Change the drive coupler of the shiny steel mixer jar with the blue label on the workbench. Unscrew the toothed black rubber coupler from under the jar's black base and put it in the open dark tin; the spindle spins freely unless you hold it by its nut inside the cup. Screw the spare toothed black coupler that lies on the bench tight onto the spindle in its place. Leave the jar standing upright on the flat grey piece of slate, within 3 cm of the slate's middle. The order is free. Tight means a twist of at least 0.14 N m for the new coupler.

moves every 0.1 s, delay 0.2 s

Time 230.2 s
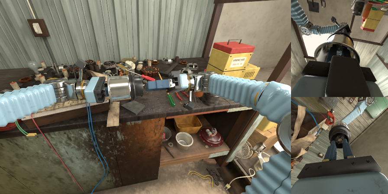C534 R497552348401500483510421440024e568537280 L481552345600503508493477597020e411538262

R499499499445500491500 L500498500555500510500
R500499499444500490500 L500497500556500510500
R500498499445500490500 L500497499555500510500
R500498499445500490500 L500498499555500510500
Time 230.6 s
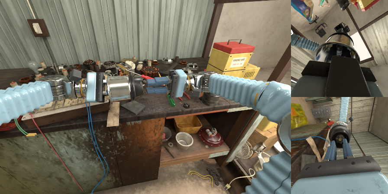C534 R497552348401500483499400504024e568537280 L481552345599508512500420560020e411537259

R500499499445500490500 L500497499555500510500
R500499499444500490500 L500497499555500510500
R500499499444500490500 L499497498556500510500
R500498499445500490500 L499498499555500510500
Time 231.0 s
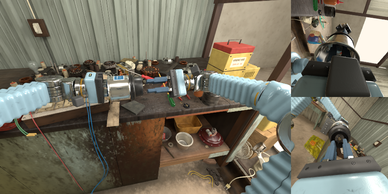C534 R497552348401501483486442580024e568537280 L481552345597510521514404476020e411536254

R500499499445500490500 L500498499556500510500
R500499498445500490500 L500497499556499510500
R500498498445500490500 L500497498555499510500
R500498499444500490500 L500498498556500510500
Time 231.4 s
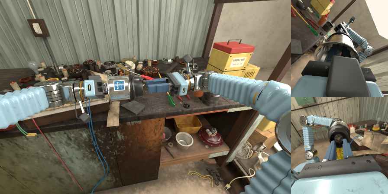C534 R497552348402501482483518597024e568537281 L481551345596504526525452416020e411536252

R500498499444500489500 L500499498556500510500
R500499499445500490500 L500498499555500510500
R500498499445500490500 L500498498556500510500
R500498499457500492500 L500498498544500508500
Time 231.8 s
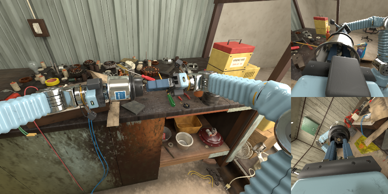C534 R497552348402501481490584554024e568537281 L481551345596496527527530408020e411536253

R500498499477500495500 L500498499523499504500
hold
L500498499501500500500
hold
